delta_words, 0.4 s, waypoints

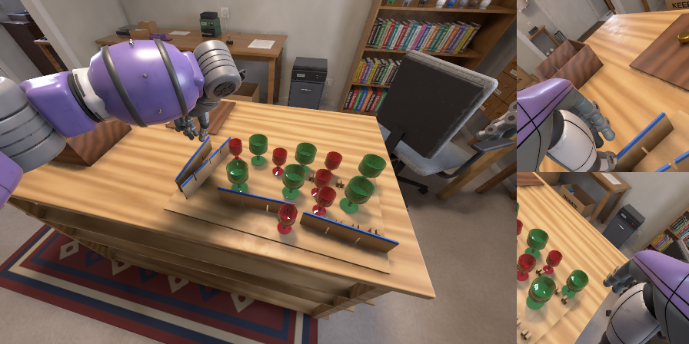R 340 166 169, 0 100 0, 0 0 100, 96, tips 15 -12 123, 21 106 124, 4 106 125, -13 107 122. L -167 314 418, -6 100 3, 88 6 -48, 12, tips 15 -33 124, 24 -60 126, 6 -60 125, -10 -40 66. Base. Head 0 48. Camera 456, 0 74 67, 100 0 0

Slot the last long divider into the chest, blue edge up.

R right 0 L right 0 open 1t500501500m500500500r500500500 B504471510
